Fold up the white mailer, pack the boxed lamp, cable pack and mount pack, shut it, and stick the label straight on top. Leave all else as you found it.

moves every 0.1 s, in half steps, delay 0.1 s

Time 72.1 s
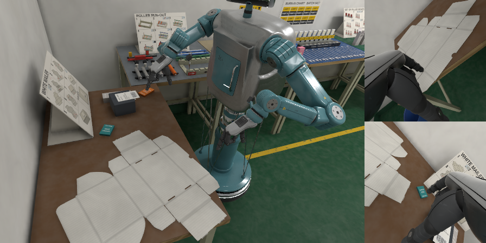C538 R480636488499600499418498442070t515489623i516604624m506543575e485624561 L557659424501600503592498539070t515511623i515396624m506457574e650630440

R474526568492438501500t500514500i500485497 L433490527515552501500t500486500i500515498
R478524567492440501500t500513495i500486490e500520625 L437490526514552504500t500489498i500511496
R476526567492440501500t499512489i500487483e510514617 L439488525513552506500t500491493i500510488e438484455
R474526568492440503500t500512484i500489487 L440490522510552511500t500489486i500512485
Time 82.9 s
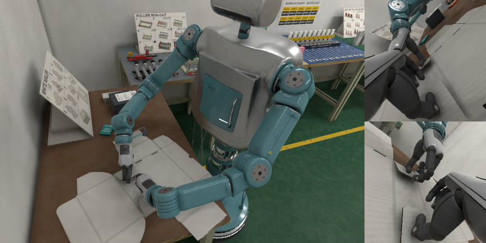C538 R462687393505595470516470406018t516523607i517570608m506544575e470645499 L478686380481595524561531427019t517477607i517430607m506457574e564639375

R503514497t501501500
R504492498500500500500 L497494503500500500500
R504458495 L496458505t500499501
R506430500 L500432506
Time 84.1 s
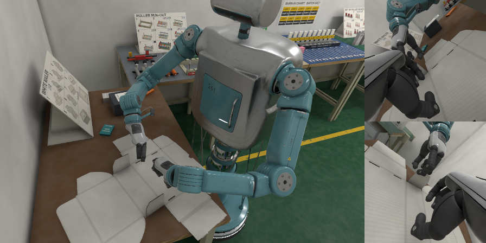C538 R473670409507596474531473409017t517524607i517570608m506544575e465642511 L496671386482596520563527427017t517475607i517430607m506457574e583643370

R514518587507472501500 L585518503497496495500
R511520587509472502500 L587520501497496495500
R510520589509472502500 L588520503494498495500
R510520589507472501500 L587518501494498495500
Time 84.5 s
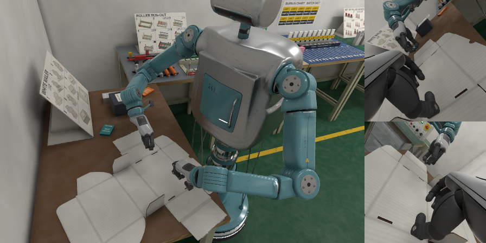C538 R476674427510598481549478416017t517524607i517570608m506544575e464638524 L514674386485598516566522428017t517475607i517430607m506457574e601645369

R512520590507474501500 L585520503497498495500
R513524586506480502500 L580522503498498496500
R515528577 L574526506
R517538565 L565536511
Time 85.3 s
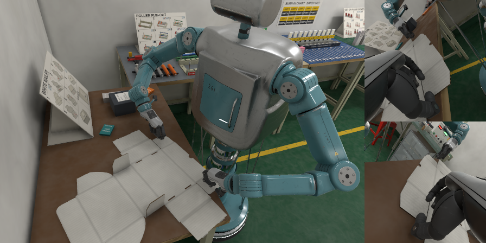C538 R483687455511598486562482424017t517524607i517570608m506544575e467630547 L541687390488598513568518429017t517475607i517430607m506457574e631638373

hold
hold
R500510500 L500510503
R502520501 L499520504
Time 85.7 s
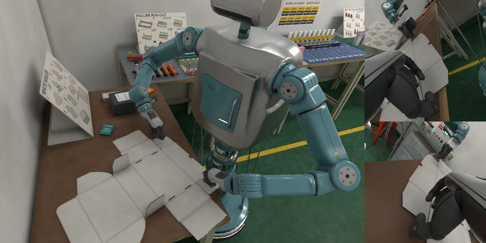C538 R483687456511598486563483424017t517524607i517570608m506544575e468630548 L541687390488598513568518429017t517475607i517430607m506457574e631638374

R503522500 L500522503
R501516498 L500516500
R502508494 L497508503
R507504492 L493504508
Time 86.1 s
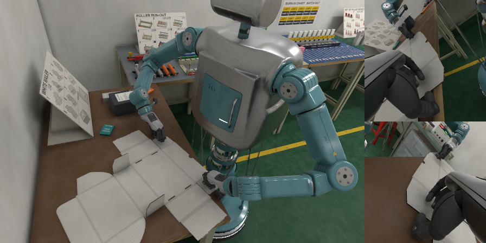C538 R483691456511598486562483424017t517524606i517570608m506544575e469631547 L541691390488598513568518429017t517475606i517430607m506457574e631640375

R508504491t499500500 L491504511
R508504491 L492504509500500500500
R507504492 L493504508
L495502506t500499500
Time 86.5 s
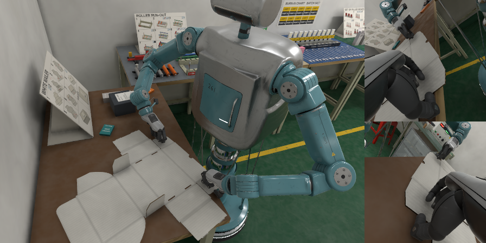C538 R484691454510599487562483424018t517523606i517570608m506544575e469632546 L540691391488599512568517429018t517477606i517430607m506457574e630640375

R505498494 L496498505
R507490495t499502500 L496490505
R507480495498498499500 L496480507
R507472492t500503499 L495472509t499497498
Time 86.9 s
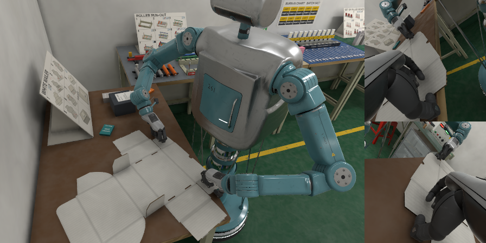C538 R485690454510599487563483424020t517522608i517570608m506544575e469632546 L540690391488599512568517429020t517478608i517430607m506457574e630640375

R509466489t500504498 L492466512t499496498
R513462485t500505498 L487462515
R517462480t500506498 L483462520t500495498
R523466477 L479466524t500494498
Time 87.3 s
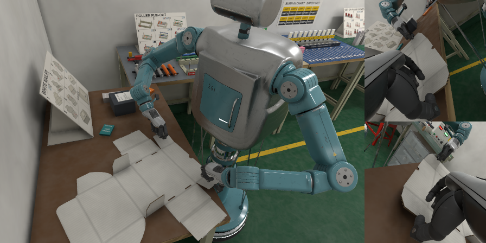C538 R486682453510599487563483424020t517521607i517570608m506544575e467630546 L539682393488599512568517429020t517478607i517430607m506457574e629639373

R529476470t500507498 L472476532
R533486462 L467486538t500494499
R533498462t500507500 L468498536
R529510467 L472510532503500500500
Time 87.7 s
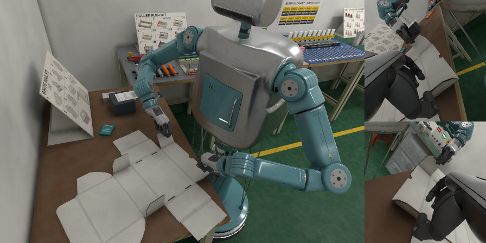C538 R491676447510599486563483424016t517526603i517570608m506544575e466632542 L534676399488599512568517429015t516474602i517430607m506457574e625641372

R526518470500498497500 L473518527503496500500t500500504
R528522471498494496500t500496506 L473520527504490501500t500504506
R528520471497490495500t500492507 L472522526506480502500t500508508
R528506471492486493500t500494503 L471508527506474508500t501506503
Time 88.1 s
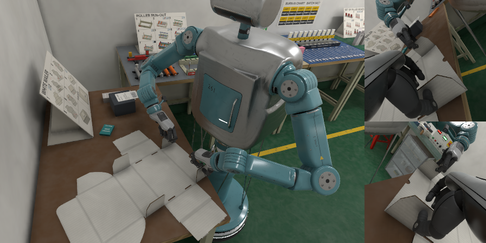C538 R496678441512598486565481426013t517529606i517570608m506544575e467638535 L528678404487598513572519433014t516472606i517430607m506457574e620645375

R528508474492484493500 L472506526506472508500t501504502
R528514474494484495500t500497501 L472512523506472508500
R527518476495484493500 L473518522503472508500
R524522479494484492500t500499500 L477522520503470508500t500500499
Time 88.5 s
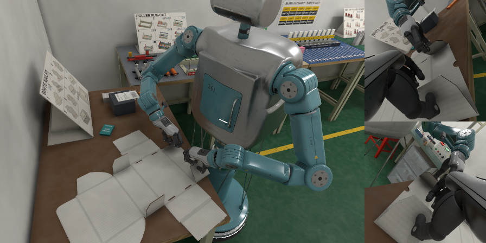C538 R503680435518597483572475435018t517523608i517570608m506544575e469642528 L522680410479597514582525449019t517477608i517430607m506457574e620651383

R520526483494486492500 L480526517503472508500
R516530485494488495500t501501499 L484530512502476507500e513520564
R512532486497492497500 L488532511502486504500t500499499
R508530491 L492530509500494503500
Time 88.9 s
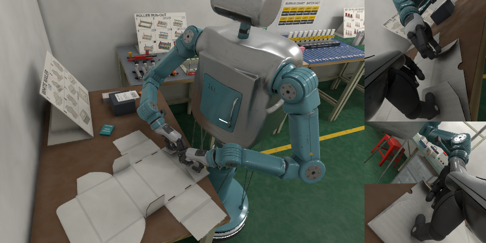C538 R507686431525595481576469443019t517523607i517570608m506544575e471646523 L517686413472595511589530466019t517477607i517430607m506457574e622655395

R504518495t500501499 L496520505t500499499
R504508498 L499506502t500499500
R505476497 L497472503
R505442497 L495436503
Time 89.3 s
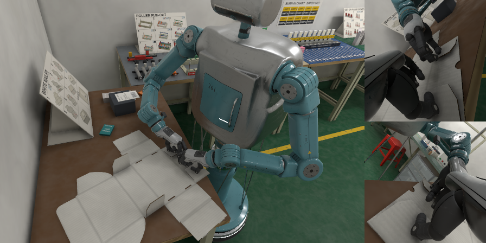C538 R507687431524595482577470444018t517524606i517570608m506544575e472647521 L517687414471595510589530467017t516476606i517430607m506457574e622656399

R503428500498502499500t500501501 L490428499t501500501
R505438507498504499500 L483446495
R507452519500508497500 L469466486500502494500
R511464536500512497500t500499500 L453482478496506489500
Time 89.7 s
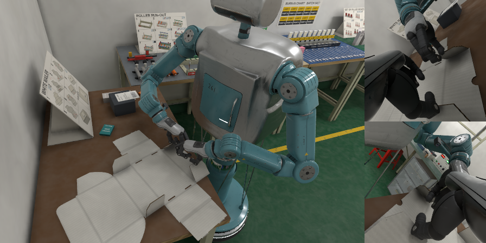C538 R509674431524595480576469442017t517525607i517570608m506544575e469644521 L514674413471595510589531467018t517476607i517430607m506457574e618657396

R515480553498514499500t500499500 L436496470493508483500
R515492561498516499500 L423508467492510479500e385496468
R516504564498516499500 L416522466489512477500
R515514559497516497500 L417532467489512477500
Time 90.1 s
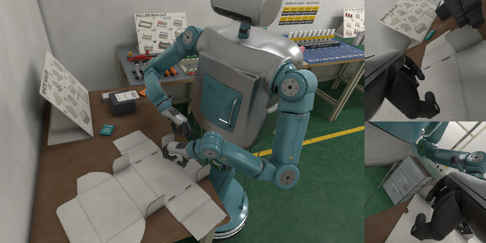C538 R512670442523595477568468435018t517524607i517570608m506544575e469640534 L500675407485599507590517460017t517476607i517430607m506457574e598658389

R511522542500512497500 L424536471489510479500
R506530527500510497500 L438538477492508482500e419472483
R499546510498508499500 L459544486495504490500e455478482
R496558502500506500500 L481544491497502497500e487490491
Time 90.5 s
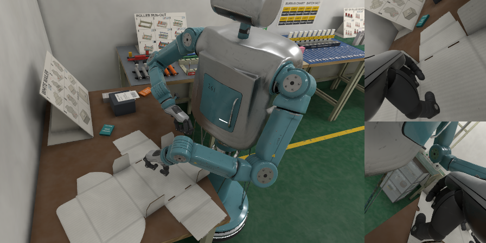C538 R513675450522594474562466429018t517524607i517570608m506544575e473636547 L486683401500600501588501453017t517476607i517430607m506457574e577652385

R497542497500504500500 L495530496
hold
hold
hold
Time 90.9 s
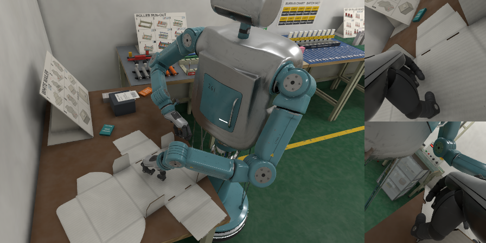C538 R513682450522594473560466428018t517524607i517570608m506544575e476637548 L485688400500600500588500452017t517476607i517430607m506457574e575651384

hold
R494500492 L500510500
R486500485 L500520500
R485500484 L500524500
R485500487 L501522498
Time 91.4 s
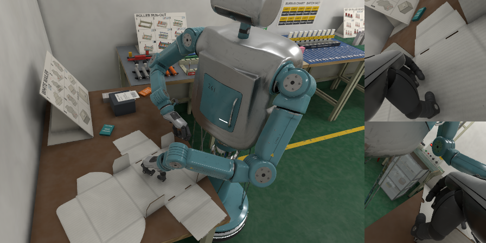C538 R511682448522594474560466428018t517524607i517570608m506544575e475638547 L485690400500600500588500452017t517476607i517430607m506457574e575651385

R489498491 L501514498
R494496495
R492490493 Lt499500500i500500501
R489480491
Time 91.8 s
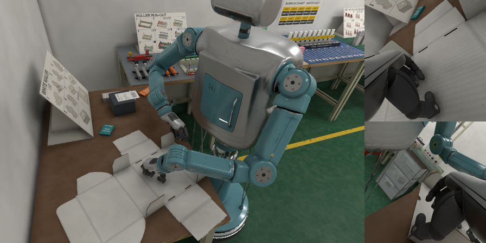C538 R509682446522594474560466428018t517524607i517570608m506544575e474638545 L485691400499600500588500452018t518476606i517430607m506457574e575651385

R482468484
R476460479 Lt499500501
R470460474t498501499
R465466470 L503512500i499500502
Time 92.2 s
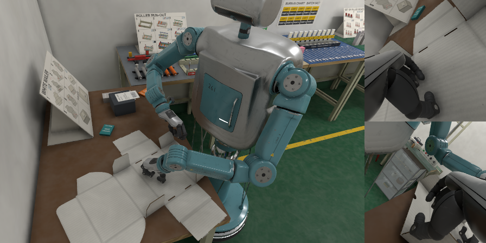C538 R506676444522594474560466428018t519524607i517570608m506544575e472638543 L484691400499600500588501452017t517476606i517431607m506457574e575652385

R461472466t496501499
R458478463t495500500
R455488460t494499501 Li499499502
R453496459t493499501
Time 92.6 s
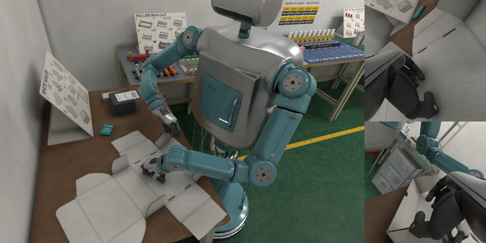C538 R500669438522594474560466427016t520526605i517570608m506544575e468637537 L484691400499600500588501453016t516475606i517431607m506457574e575652385

R453506459t493498501 Lt501501501
R455514460t494497502
R458524463t496496502 Li499498502
R467522471t498495502
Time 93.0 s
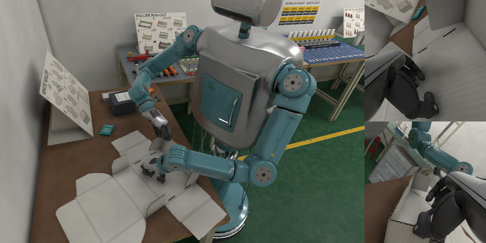C538 R491668430521594474560466427014t515527605i517570608m506544575e465638528 L484691400499600500588501453017t516475606i517431607m506457574e575652385

R500490500t500495502
R530456529t502496502
R532446533
R516458524t503500500 Lt501501502i499497503
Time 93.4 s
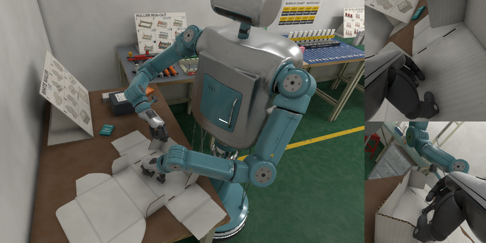C538 R490665429521594474560466428019t513523607i517570608m506544575e464637528 L484691400499600500588501452017t516475606i517431607m506457574e575652385

R490476518t503502499 Lt502501502
R466488518
R435502520503500503500
R411510523506500505500 Li499496502
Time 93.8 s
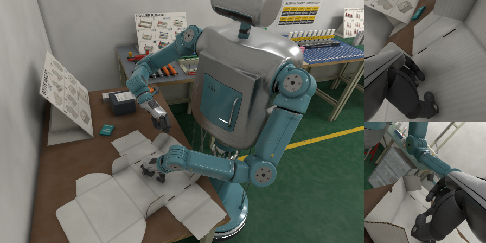C538 R489659434521594474560466428018t517523607i517570608m506544575e462634532 L484691400499600500588501452016t517475607i517431608m506457574e575652385

R398514525510500506500 Lt502502501
R397516529510500506500
R403522535509500508500
R414528544509500508500 Lt502502501
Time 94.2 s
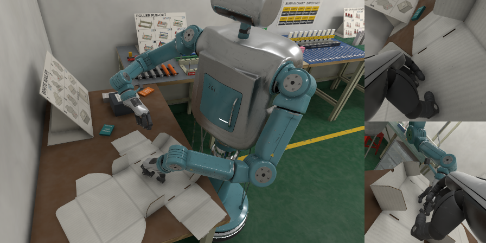C538 R469661440518596479561472426018t517524607i517570608m506544575e460629534 L484691400499600500588501452016t517475607i517431608m506457574e575652385

R424538556509500508500
R435544562509500508500e499480526 Li499496502
R448554553508500507500
R464564538
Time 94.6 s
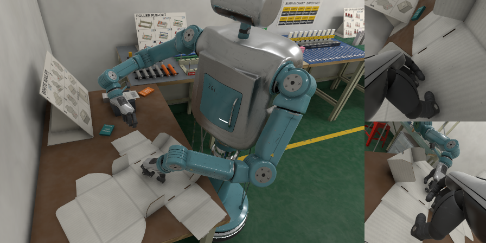C538 R452669451513598484563480425018t517524607i517570608m506544575e459625538 L484691400499600500588501452017t517475606i517431607m506457574e575652385

R482582521 Li499495503
R492588509
R499560502 Lt501503501
R498522499
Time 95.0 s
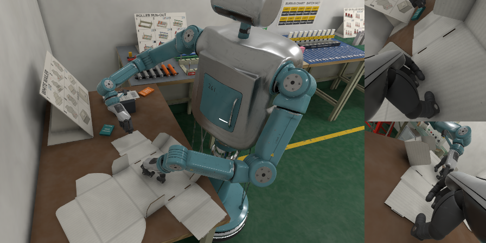C538 R447684457512598486563482424018t517524607i517570608m506544575e461629537 L484691400499600500588501452017t517475606i517431607m506457574e575651385

hold
Lt501502501
hold
R497506497
R491516492500498500500
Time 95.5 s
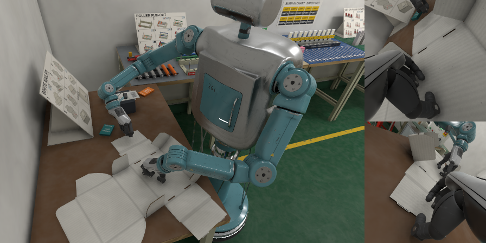C538 R447687457511598486563482424018t517524607i517570608m506544575e462630537 L484691400499600500588501452018t517476606i517431607m506457574e575652385

R489522491500496500500 Li499494503
R492518493 Lt500501501
R500512497
R504506495
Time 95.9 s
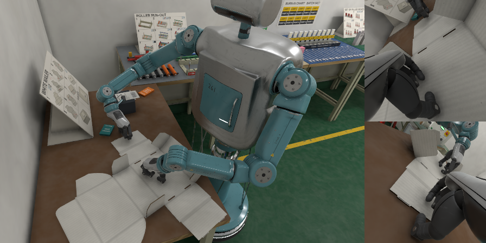C538 R446691455511598486564482425018t517524607i517570608m506544575e462632533 L484691400499600500588501452018t518476606i517431607m506457574e575652385

R508504491
R509504489
R507504492t500501500
R504504495
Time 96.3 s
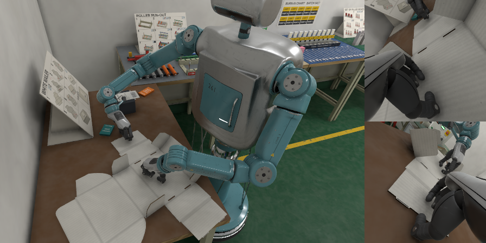C538 R447691454511598486564483425018t517524606i517570608m506544575e462633533 L484691400499600500588501452017t517476606i517430607m506457574e575652385

R504500495
R504494495t500502500 Li498494503
R504484495 Lt499501501
R505474494t500503499
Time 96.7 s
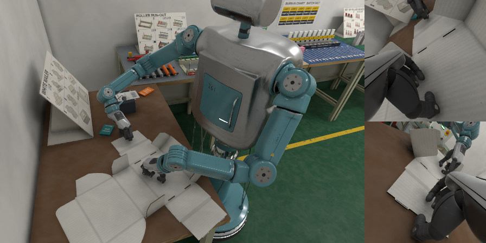C538 R447690454511599487564483425019t517523607i517570608m506544575e462633533 L484691400499600500588501452017t517476606i517431607m506457574e575652385

R508466491
R512460486t500504498
R517458480
R523460477t500505498
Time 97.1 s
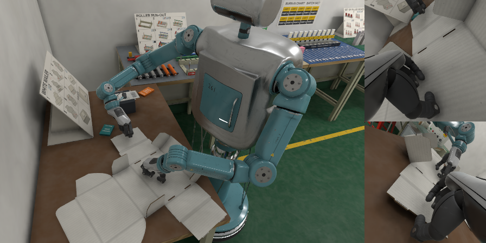C538 R448684453511599487564483425020t517522607i517570608m506544575e461630534 L484691400499600500588501452017t517476606i517431607m506457574e576652385

R528464471t500506498
R536472462
R538482459
R536498462t501505500
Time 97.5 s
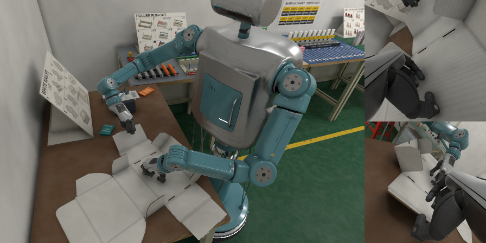C538 R452675448510599487564483425018t517524605i517570608m506544575e460629534 L484691400499600500588501453017t517476606i517430607m506457574e576651385

R522518474t501504502e500508484
R511536488
R504548495t500497506
R507552495t499491508 Li499495503
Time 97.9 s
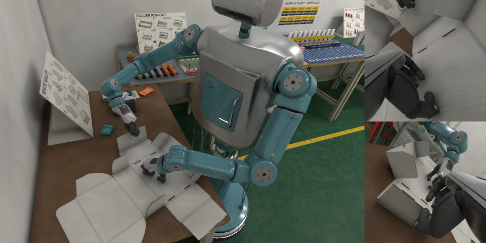C538 R456674443510598486564482425007t518534599i517570608m506544575e459630531 L485691400499600500588501453018t517476606i517430608m506457574e576651385

R508534491t499491506
R508504491t500494502
R511486488 Li498495504
R513472485t500498500 Li499496504
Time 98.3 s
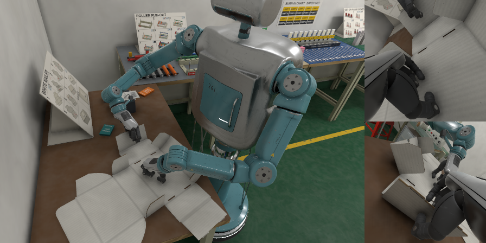C538 R458681442511598486564482425018t517524608i517570608m506544575e461632529 L485691400499600500588501452018t517476606i517430608m506457574e576652385

R516462482
R516460482t500501499
R516460479 L503514500
R518464479t500502499
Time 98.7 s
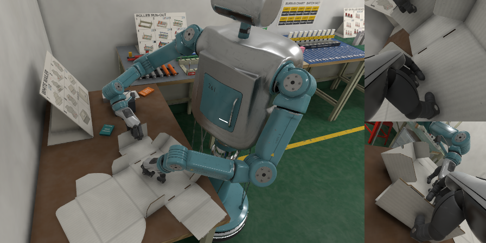C538 R461674439511598486564483425020t517521608i517570608m506544575e459631528 L484691400499600500588501452018t517476607i517431608m506457574e576651385

R518468476t500503499
R521472476 Li499495503
R517480480t500503498 Lt500499500
R508492491t500503498
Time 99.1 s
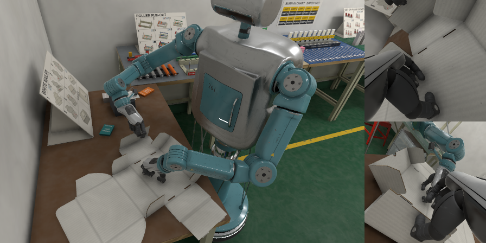C538 R465666434511598486564482425019t517523607i517570608m506544575e458630525 L484691400499600500588501452018t517476607i517431608m506457574e576651385

R493506505t500501499
R481520518
R472530529t500499501
R467536535
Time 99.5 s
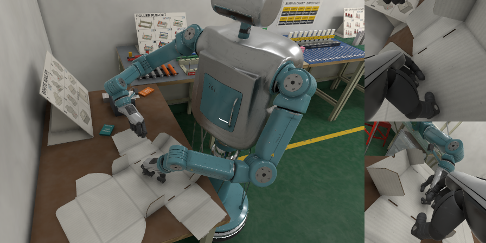C538 R465667435511598486564482425017t517525606i517570608m506544575e458630525 L484691400499600500588501452018t517476607i517430608m506457574e576651385

R465528533 Li499495502
R465512533
R467490535
R464468538
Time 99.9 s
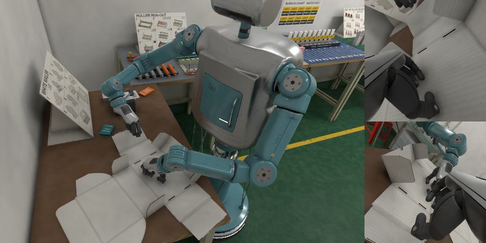C538 R458672442511598486564482425017t517524606i517570608m506544575e459630530 L485691400499600500588501452018t517476606i517430608m506457574e576651385

R463454536 L503492500
R468454533 L505454497
R480456523 L515420489i500499501
R493454508 L528408480i501503499
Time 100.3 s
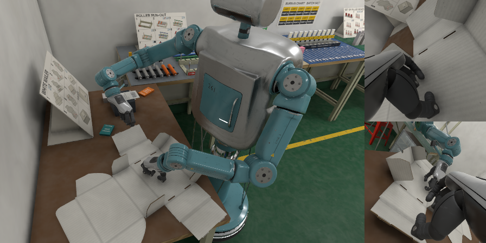C538 R451664450511598486564482425017t517524606i517570608m506544575e457624536 L485687400500600500588500452019t517476607i516426610m506457574e575651384

R509462487 L542416470501502498500i501504498
R522476469 L551428463503504500500
R538490451503502500500 L559446454503508503500i500502499
R555500431504504501500 L569466446505512504500
